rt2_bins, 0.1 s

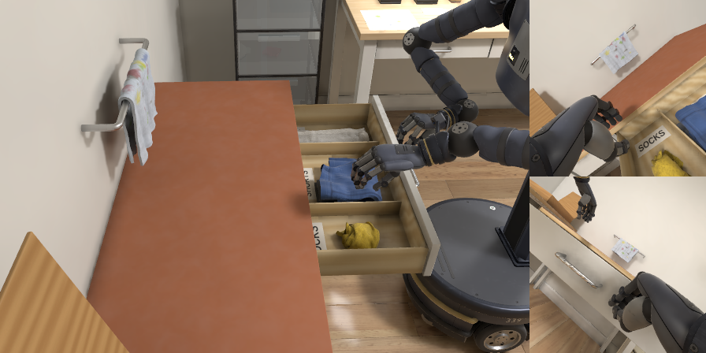R 357 -41 665, 66 23 -72, 68 24 69, 0, tips 12 42 120, 24 52 126, 3 53 126, -13 51 121, -28 52 110. L 554 310 822, 42 -3 -91, -90 7 -42, 36, tips 15 -22 124, 21 -72 125, 4 -72 125, -12 -72 122, -28 -74 109. Base. Camera 806 1179 1550, -2 -77 -63, -100 2 0

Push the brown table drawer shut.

0 131 128 128 130 126 126 255 130 139 123 127 121 126 128 124 126 128 128 128 128 128 128 128 128 128 128 128 128 160 128 128 128 128 128 128 128 128 128 128 128 128 128 128 128 128 128 128
